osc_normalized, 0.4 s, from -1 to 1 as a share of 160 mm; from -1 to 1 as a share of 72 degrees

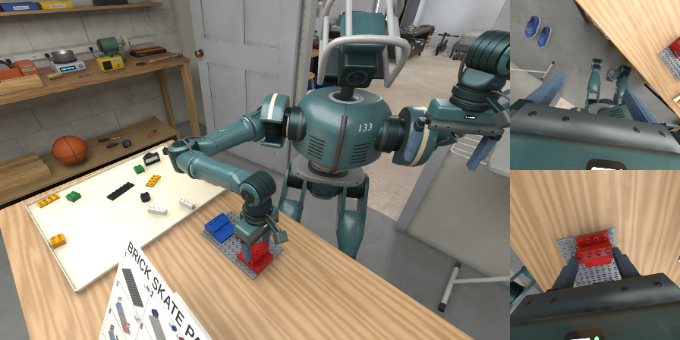R 430 -175 64, -1 -1 -100, 89 -46 0, 63. L 296 192 321, 0 0 -100, 0 -100 0, 110. Base. Camera 825 -71 626, -77 -21 -60, -26 97 0

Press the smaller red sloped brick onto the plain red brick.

[-0.006, 0.000, -0.040, 0.009, -0.004, -0.012, 0.04, 0.000, 0.000, 0.000, 0.000, 0.000, 0.000, -1.00, 0.000, 0.000, 0.000]
